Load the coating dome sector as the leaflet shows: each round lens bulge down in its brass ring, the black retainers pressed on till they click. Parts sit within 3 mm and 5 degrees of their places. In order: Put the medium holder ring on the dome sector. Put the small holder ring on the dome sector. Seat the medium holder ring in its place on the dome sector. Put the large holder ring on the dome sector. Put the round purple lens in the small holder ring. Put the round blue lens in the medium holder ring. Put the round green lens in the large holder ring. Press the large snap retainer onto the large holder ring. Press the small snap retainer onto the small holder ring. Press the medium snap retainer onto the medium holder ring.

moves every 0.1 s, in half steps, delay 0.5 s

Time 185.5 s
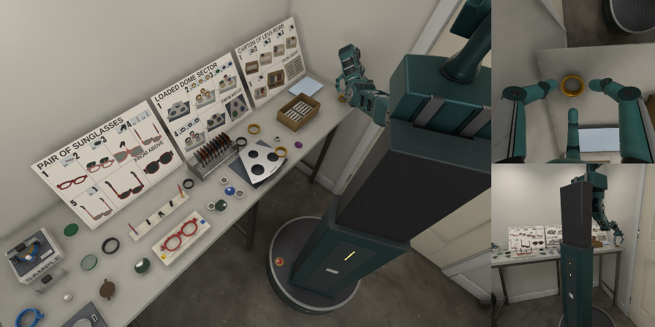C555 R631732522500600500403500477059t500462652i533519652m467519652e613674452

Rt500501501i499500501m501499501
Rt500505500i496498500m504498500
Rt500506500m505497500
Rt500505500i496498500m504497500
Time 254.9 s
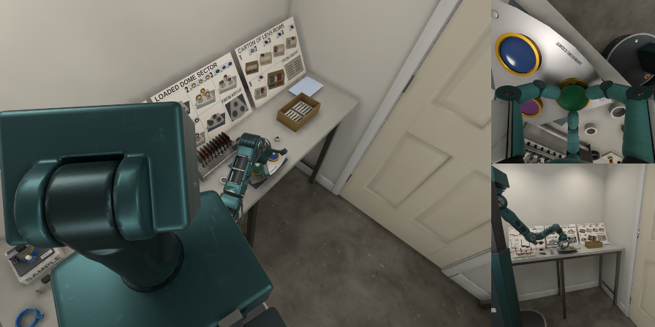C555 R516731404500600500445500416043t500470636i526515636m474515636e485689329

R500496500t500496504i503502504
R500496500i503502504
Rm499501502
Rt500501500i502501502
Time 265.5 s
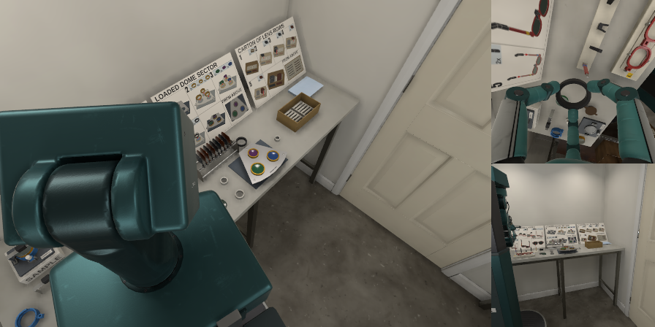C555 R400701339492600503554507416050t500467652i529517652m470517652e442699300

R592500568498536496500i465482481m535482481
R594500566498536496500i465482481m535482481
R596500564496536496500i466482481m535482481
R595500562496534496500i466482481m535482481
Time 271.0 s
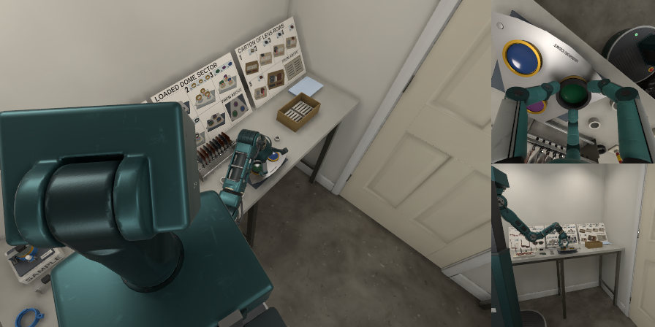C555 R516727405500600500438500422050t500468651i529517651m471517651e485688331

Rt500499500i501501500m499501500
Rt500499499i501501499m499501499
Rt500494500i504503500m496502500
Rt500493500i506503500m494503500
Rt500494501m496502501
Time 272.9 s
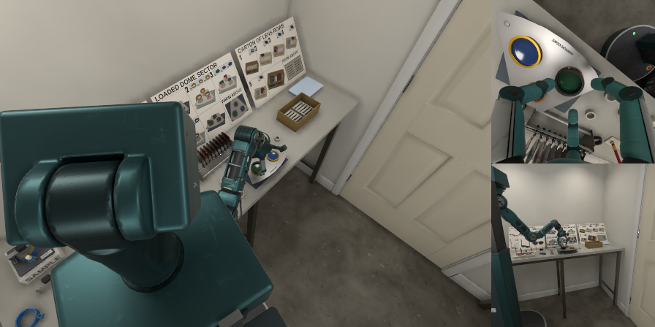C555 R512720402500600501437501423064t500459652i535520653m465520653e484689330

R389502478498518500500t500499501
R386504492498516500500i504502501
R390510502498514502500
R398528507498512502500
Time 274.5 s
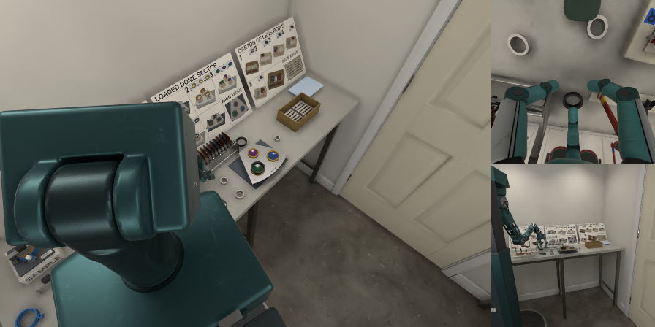C555 R454730386500600500413500451054t500465653i530518652m470518652e457697318

R519510490
R523500487
R525500485
R525500485
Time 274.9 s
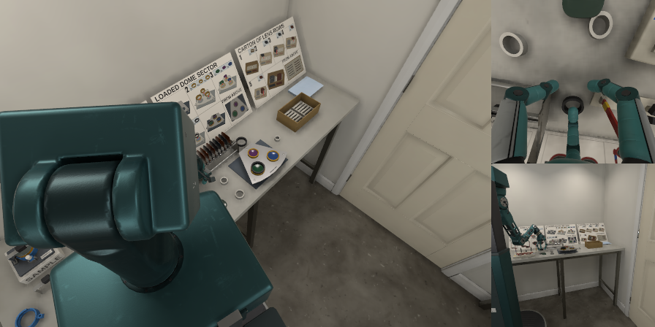C555 R454735386500600500413500451054t500465653i530518652m470518652e458697317

R525500487
R525500487
R523496489
R511478495
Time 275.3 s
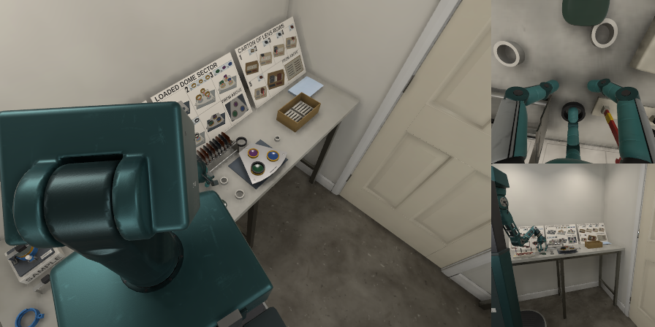C555 R457738384500600500413500451054t500465653i530518652m470518652e459699314

R500462500
R481466510
R468480520
R458490525
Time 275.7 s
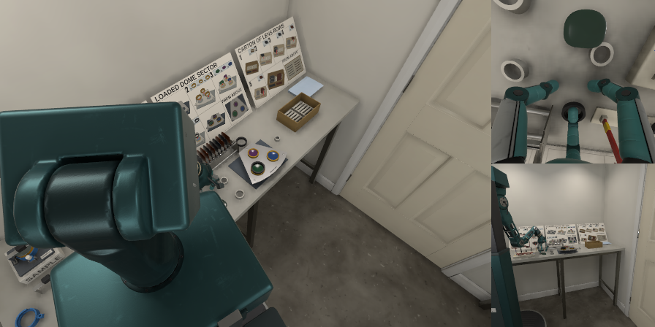C555 R462738381500600500413500451054t500465653i530518652m470518652e462700311

R456492525
R472494515
hold
hold
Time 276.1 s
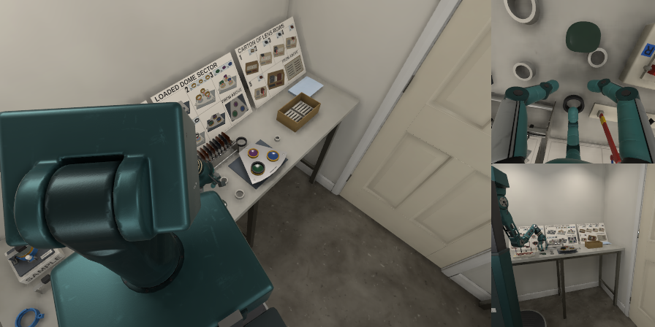C555 R462732381500600501413500451054t500465653i530518652m470518652e461699313

hold
R498516500
R496532498t500501500
R496542498
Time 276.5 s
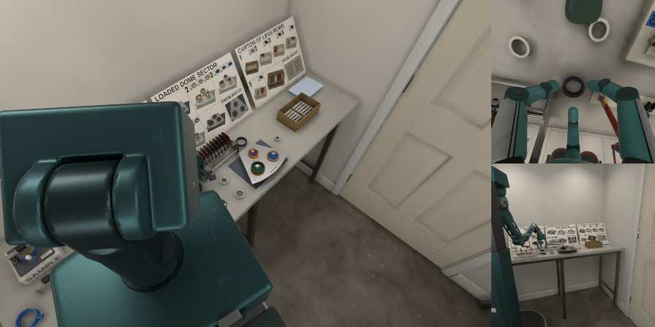C555 R455730386501600500413501451054t500465653i530518652m470518652e458697318

R498536498
R500522498
R500508500t500499500
hold
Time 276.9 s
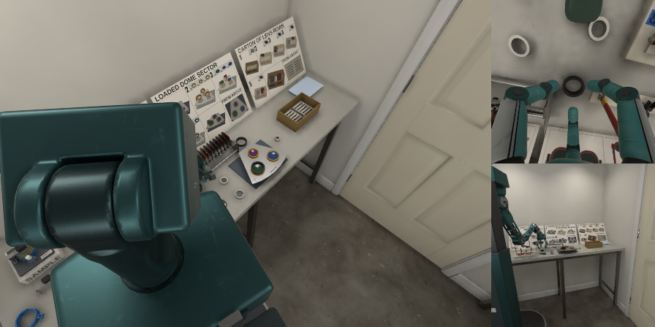C555 R455731386500600500413500451054t500465653i530518652m470518652e458697318

Rt500503500i498499500m502499500
Rt500505500i493496500m506496500
Rt500505500i492495500m508495500
Rt500505500i496498500m503498500
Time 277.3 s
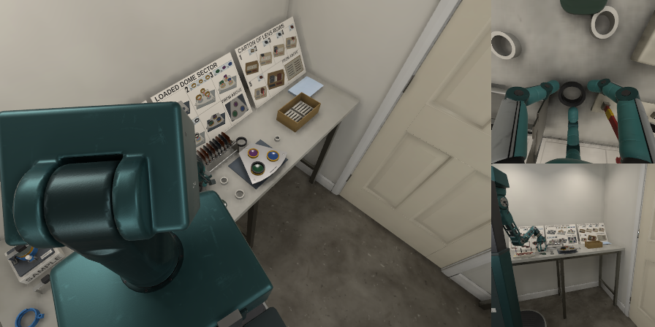C555 R454738385500600500413500451053t500466653i530518652m470518652e458698316

Rt500501500i499500500
Rt500513495i484491493m515491493
Rt500525488i470482482m531482482
Rt500532482i462478472m538478473
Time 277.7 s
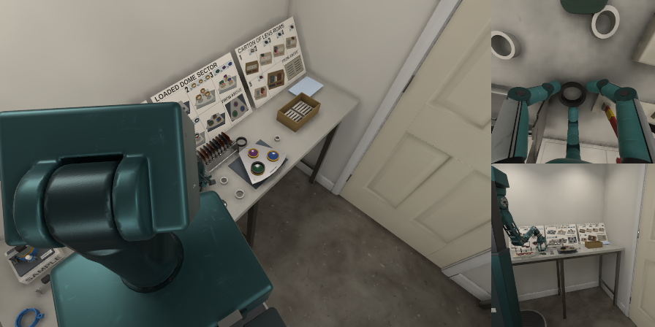C555 R454738385500600500413500451046t500469653i527516652m473516652e458698316

Rt500531483i462478473m537479474
Rt500531483m537479474
Rt500531483i461478472m538478473
Rm539478472
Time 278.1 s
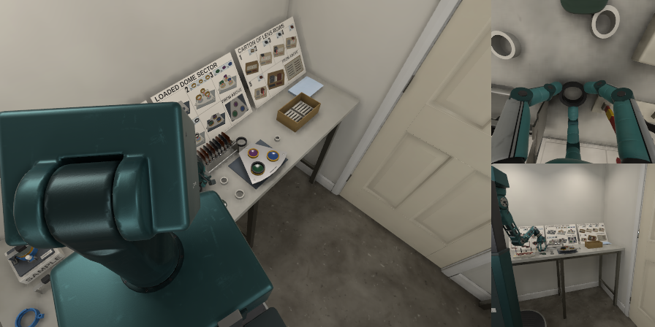C555 R454738385500600500413500451040t500471652i524514652m475514652e458698316

hold
R500498500
R500488500
R500474500
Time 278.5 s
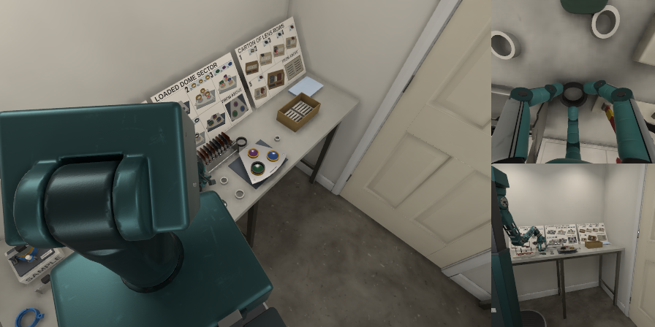C555 R454738385500600500413500451038t500473651i524514651m476514651e458698316

R500460500
R500450500
R502430500
R506414501500500500500
R512404503508496497500i460478471m539478472
R523404504517490492500
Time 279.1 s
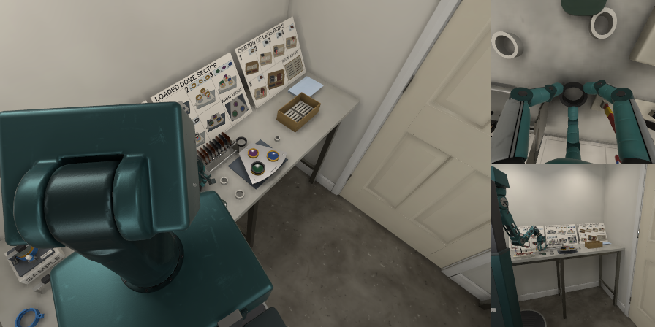C555 R454736385500600500413500451038t500473651i524514651m476514651e458698316

R539412508519492490500
R560422513515500488500
R583444521505510491500
R600468529498518498500
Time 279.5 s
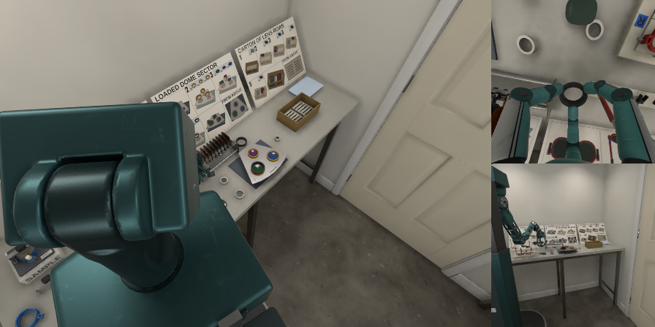C555 R455722385500600501413501451038t500473651i524514651m476514651e457695321

R607488538491522505500i460478471m539479472
R608496546487522509500i460478471m540479472
R603500559485522512500i460478471m540479472
R594500568487518511500i460479471m540479472
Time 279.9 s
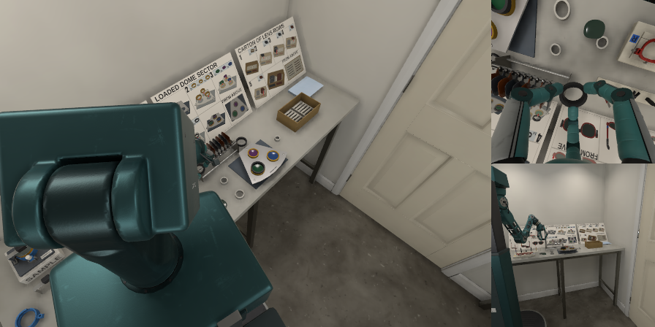C555 R462704387506599513415512449038t500473651i524514651m476514651e457693324

R585500579493510507500i460479471m540479472
R576504586i460479471m540479472
R566522587502498500500i460479471m540479472
R559544582i460479471m540479472
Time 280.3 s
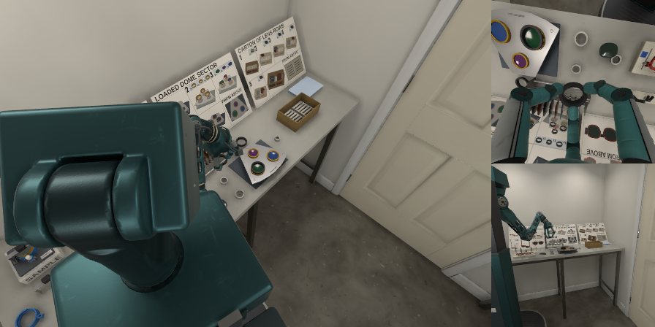C555 R483700395505600506409507460038t500473651i524514651m476514651e467687335

R543572564504496500500i460479471m540479472
R527588543504494500500i460479471m540479472
R513586523504494498500i460479471m540479472
R503568512i460479471m540479472
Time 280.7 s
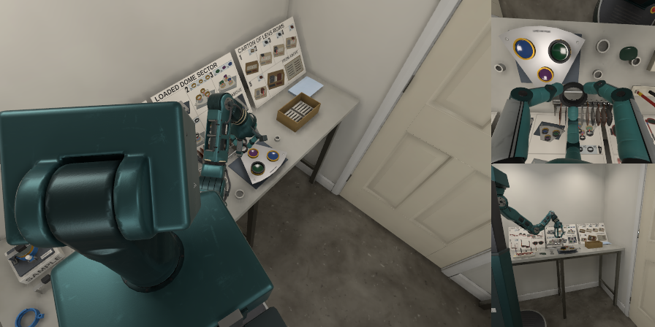C555 R503700412499600499405499468038t500473651i524514651m476514651e479671350

R498540504502496498500t500530484i460479471m540480472
R496516502502498500500i460479471m540480472
Ri460479471m540480472
R498500500i460479471m540480472
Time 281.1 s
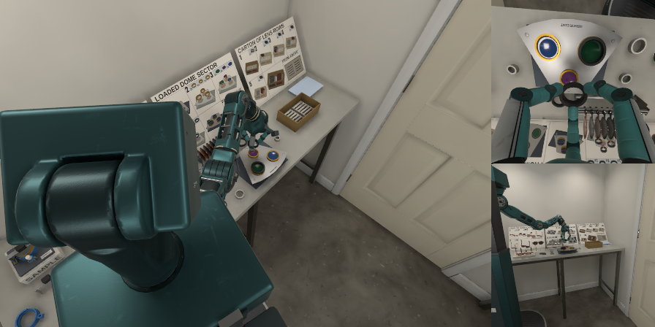C555 R512713423499600499406499465038t500473651i524514651m476514651e483665353

Ri460479471m540480472
Ri459479471m540480472
R500502500i459479471m540480472
R500510500i459479471m540480472
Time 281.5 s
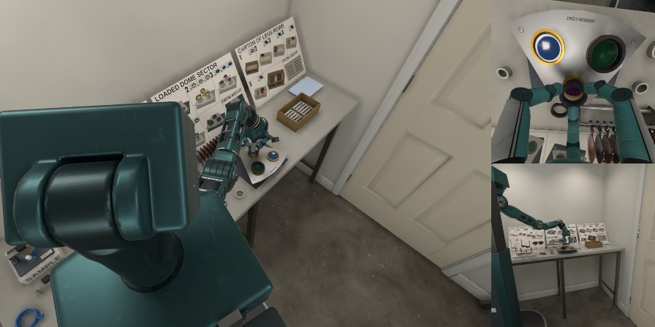C555 R512722424500600500407500463038t500473651i524514651m476514651e483665353

R500520500i459479471m540480472
R500524498i459480471m540480472
R498524498i459480471m540480472
R498522500i459480471m540480472
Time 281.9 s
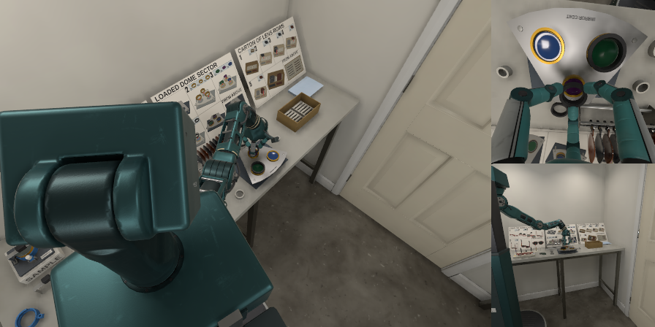C555 R512722425500600500407500463038t500473651i524514651m476514651e483665353

R500518500i459480470m541480471
R500516500i459480470m541480471
R500520500i459480471m541480472
R500524500i460480472m541481472
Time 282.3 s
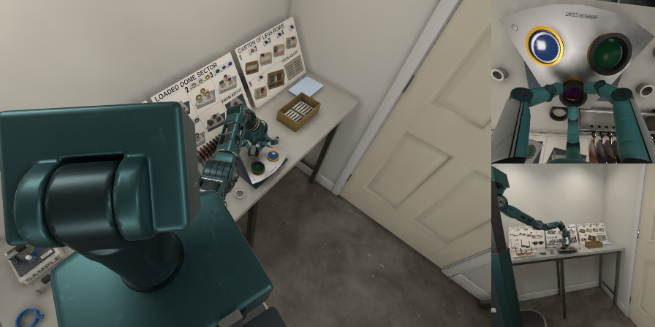C555 R512726424500600500407500463038t500473651i524514651m476514651e483665353

R500526500i460480472m541480472
R500528500t500531483m539478473
R500526500
hold
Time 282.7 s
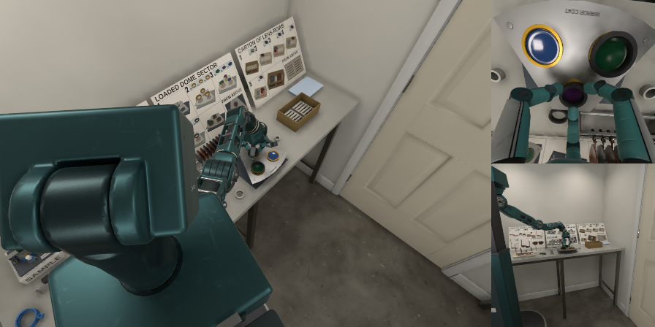C555 R512728424500600501407500463038t500473651i524514651m476514651e483664353

hold
R500514500
R500504500
R500496500
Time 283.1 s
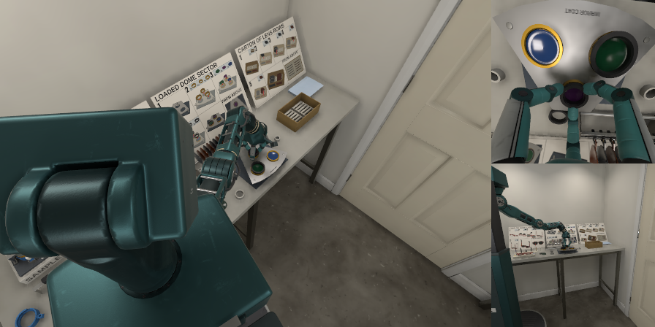C555 R512728425500600501407500463036t500474650i523513650m476514651e483663354

R498490500
hold
hold
R500498498
hold
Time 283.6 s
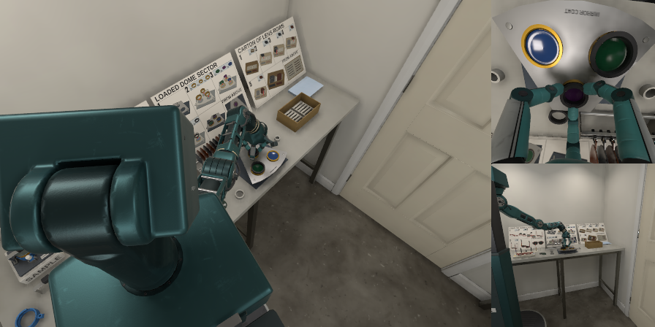C555 R512728425500600500407500464036t500475650i523513650m476514651e483664354

hold
R500486500
R500472498
R500476498
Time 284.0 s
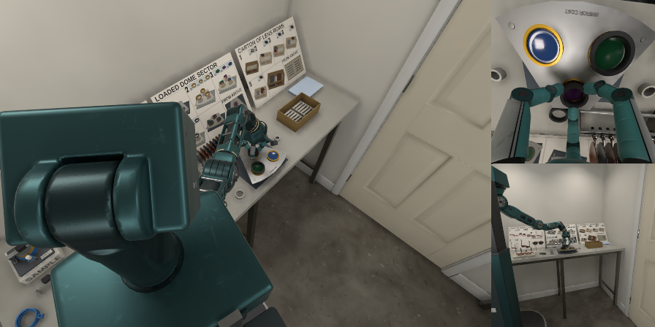C555 R512727425500600500407500463037t500475650i523513651m476514651e483665353

hold
hold
R500500502t500529484m540478471
hold
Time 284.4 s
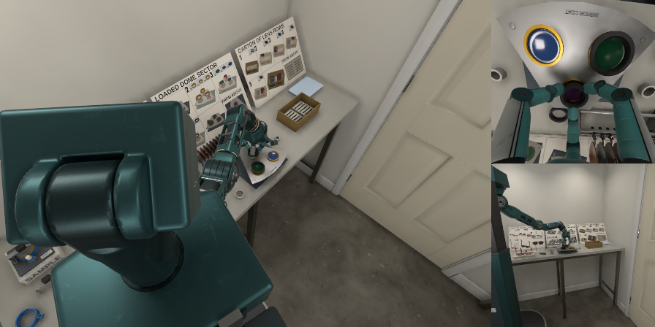C555 R512726425500600500407500463037t500475650i524514651m475514651e483665353

hold
R500508498
R500518500
R502524500
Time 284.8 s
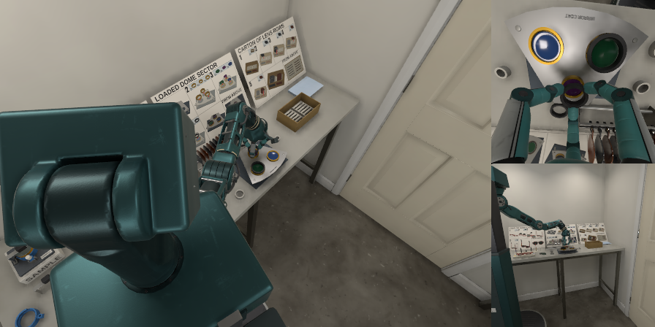C555 R512723424500600500407500463038t500475650i524514651m475514652e483665353

R502520500i460478471m540478472
R500512500i460478471m540478472
Rt500522489i468482480m532483481
Rt500508497i488493495m512494495
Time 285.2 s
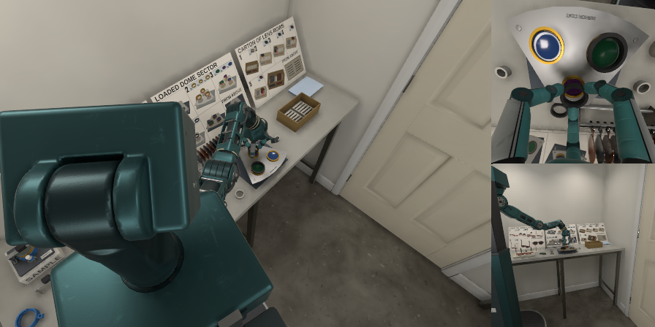C555 R512723425500600500407500463038t500475650i524514651m475514651e483665353

Rt500499500i500500501m500500501
Rt500499500i501500500m499500500
Rt500498500i501500500m499501500
Rt500498500i501500499m499501499
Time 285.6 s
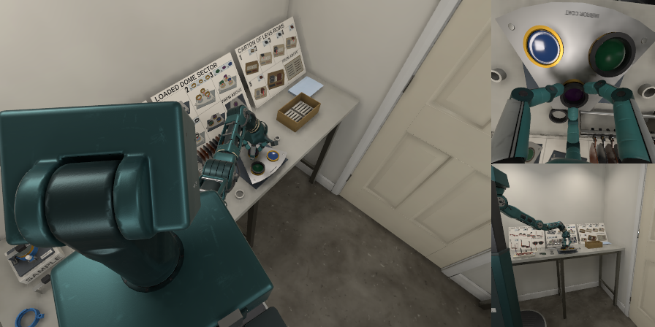C555 R512727424500600500407500463038t500475650i524514651m475514652e483665353

hold
hold
hold
R498494498
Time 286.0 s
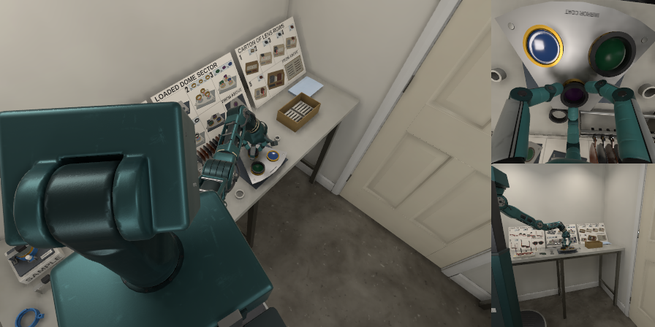C555 R512727425500600500407500463042t500473651i527515653m473515653e483665353

R498486496
R498480498t500498501i500500501m500500501
R498482500i501500501
R498488500t500497501
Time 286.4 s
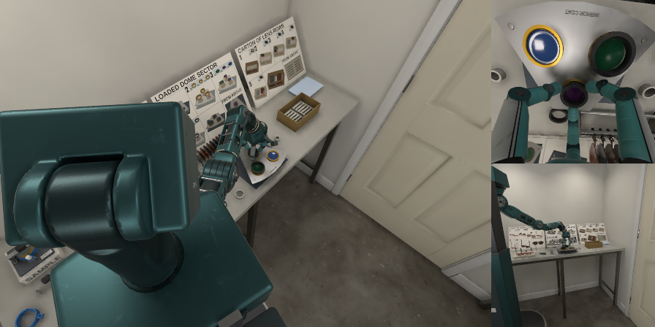C555 R512727424500600500407500463045t500471651i527516652m472516652e483665353

Rt500498501
hold
Rt500502501i498499500m502499500
Rt500504499i494497498m506497498
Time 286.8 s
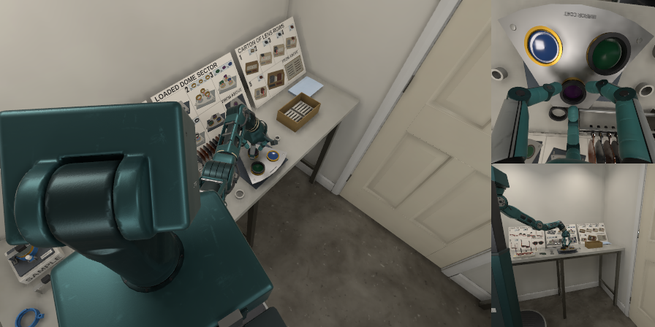C555 R512725424500600500407500463045t500470651i527516652m472516652e483666353

Rt500502500i498499500m502499500
Rt500505500i496498500m504498500
hold
Rt500505500i496498500m504498500
